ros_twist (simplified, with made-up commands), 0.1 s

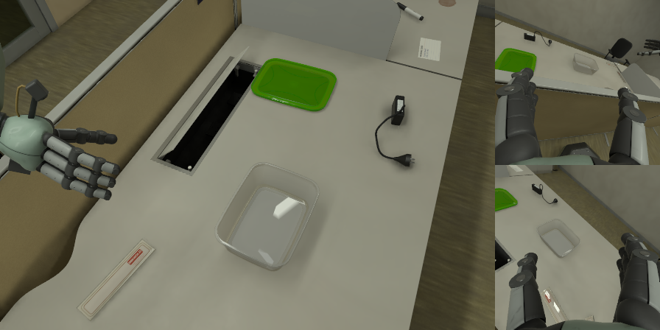R 397 -542 431, 83 -23 -51, -2 -92 39, 126, tips 0 -75 145, 23 74 147, 0 74 147, -23 74 147. L 503 105 377, 44 -85 -29, -78 -52 35, 126, tips 0 76 145, 23 -74 147, 0 -74 147, -23 -74 147. Camera 509 -964 910, 17 55 -81, 94 -33 -3

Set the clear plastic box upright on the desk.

right_twist: {linear: {x: 0.024, y: -0.026, z: -0.028}, angular: {x: 0.23, y: -0.05, z: -0.13}}
right_gripper: {position: 0.126}
right_thumb: {thumb_x: 0.000, thumb_y: 0.000, thumb_z: 0.000}
right_index: {index_x: 0.000, index_y: 0.000, index_z: 0.000}
right_middle: {middle_x: 0.000, middle_y: 0.000, middle_z: 0.000}
right_ring: {ring_x: 0.000, ring_y: 0.000, ring_z: 0.000}
left_twist: {linear: {x: 0.000, y: 0.000, z: 0.000}, angular: {x: 0.00, y: 0.00, z: 0.00}}
left_gripper: {position: 0.126}
left_thumb: {thumb_x: 0.000, thumb_y: 0.000, thumb_z: 0.000}
left_index: {index_x: 0.000, index_y: 0.000, index_z: 0.000}
left_middle: {middle_x: 0.000, middle_y: 0.000, middle_z: 0.000}
left_ring: {ring_x: 0.000, ring_y: 0.000, ring_z: 0.000}
